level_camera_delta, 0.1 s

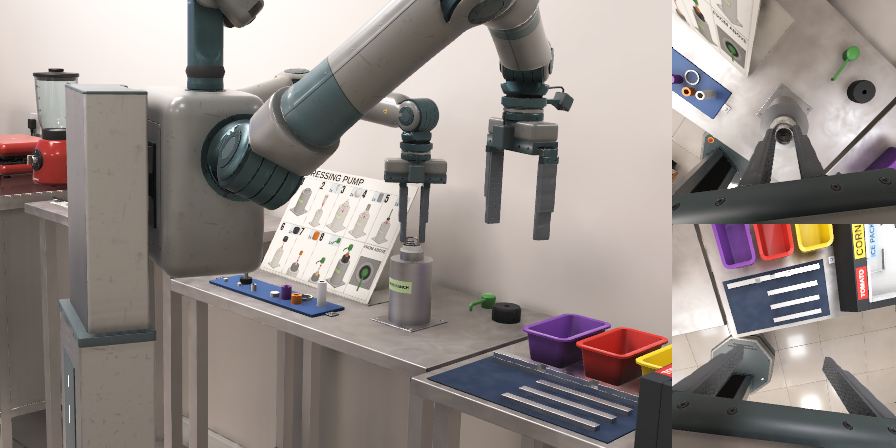R 295 284 1506, 0 100 0, 39 0 -92, 128. L 174 412 2014, 0 100 0, 100 0 1, 28. Base. Camera 602, 0 19 98, 100 -3 0

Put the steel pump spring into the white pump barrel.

R500500500500500500500 L500506500500500500472 B500500500
